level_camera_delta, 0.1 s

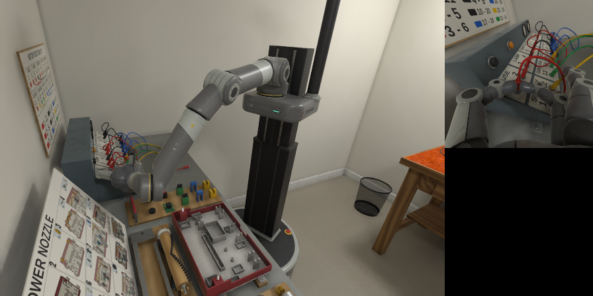R -393 491 781, -73 22 65, 68 32 66, 4, tips 0 -16 159, 30 95 176, 0 11 162, -30 95 176. Base. Camera 609, 3 43 90, 100 -6 0

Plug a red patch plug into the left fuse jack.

R500508502500500499496t500520487i500500500m500470478r500500500 B500500500
